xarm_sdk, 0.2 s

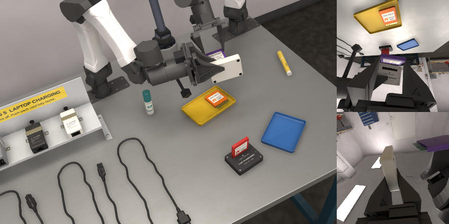R 407 -29 217, 37 92 15, -93 36 5, 18. L 306 20 187, 62 -7 -78, 31 94 16, 56. Camera 1064 -492 918, -62 27 -73, 50 86 -11
right.set_servo_cartesian([407.5, -28.6, 217.3, 18.9, 80.6, 87.4])
right.set_gripper_position(203)
left.set_servo_cartesian([306.0, 20.4, 186.9, 168.4, 37.4, 154.9])
left.set_gripper_position(633)

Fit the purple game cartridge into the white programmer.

right.set_servo_cartesian([402.9, -23.2, 218.1, 13.3, 80.3, 83.1])
right.set_gripper_position(90)
left.set_servo_cartesian([314.3, 26.4, 199.7, 166.9, 37.1, 151.2])
left.set_gripper_position(519)
